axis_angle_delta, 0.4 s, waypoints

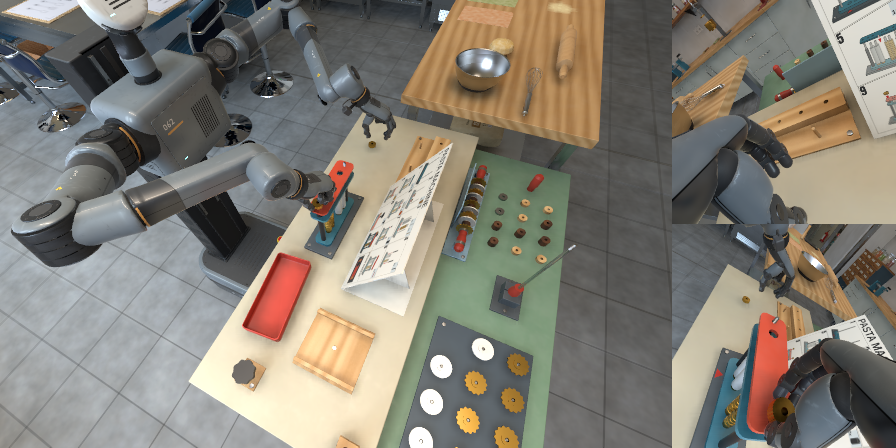R 542 -53 222, 0 0 -100, 39 92 0, 22, tips 17 26 123, 25 65 124, 6 64 124, -13 42 57. L 564 342 133, 0 0 -100, -93 -38 0, 43, tips 17 -17 123, 26 -77 125, 6 -76 124, -13 -40 66. Base. Camera 816 -445 857, -27 46 -85, 90 43 -5

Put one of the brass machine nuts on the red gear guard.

right position: -0.1 0.0 -0.6; gripper: 2.5; thumb: 0.0 -0.1 0.0; index: 0.0 0.2 0.0; middle: 0.0 0.2 0.0; ring: 0.0 -0.1 0.0
left position: 0.0 0.0 0.0; gripper: 4.3; thumb: 0.0 0.0 0.0; index: 0.0 0.0 0.0; middle: 0.0 0.0 0.0; ring: 0.0 0.0 -0.1
base: 0.0 0.0 0.0
